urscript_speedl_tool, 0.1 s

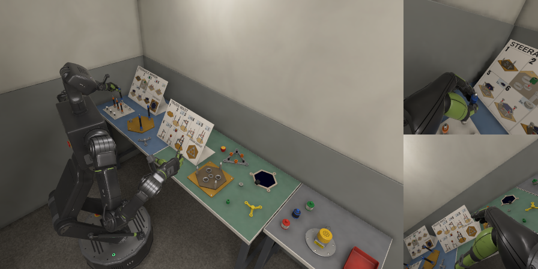R -128 763 785, -33 31 89, 94 0 35, 96, tips 15 -12 123, 21 106 124, 4 106 125, -13 107 122, -28 104 102. L -657 993 1797, 68 66 30, 41 -1 -91, 8, tips 15 -33 124, 23 -55 125, 7 -57 125, -10 -40 62, -21 -39 55. Base. Camera 1141, 3 63 78, 100 -4 0

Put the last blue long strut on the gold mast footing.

speedl(in_tool([0.000, 0.000, 0.000, 0.00, 0.00, 0.00]), a=5) # right
rq_move(0) # right
set_thumb([0.000, 0.000, 0.000]) # right
set_index([0.000, 0.000, 0.000]) # right
set_middle([0.000, 0.000, 0.000]) # right
set_ring([0.000, 0.000, 0.000]) # right
set_little([0.000, 0.000, 0.000]) # right
speedl(in_tool([0.077, 0.075, -0.035, -0.07, 0.02, 0.11]), a=5) # left
rq_move(255) # left
set_thumb([0.000, 0.000, 0.000]) # left
set_index([0.000, 0.000, 0.000]) # left
set_middle([0.000, 0.000, 0.000]) # left
set_ring([0.000, 0.000, -0.013]) # left
set_little([0.000, 0.000, 0.000]) # left
set_base([0.000, 0.000, 0.00])
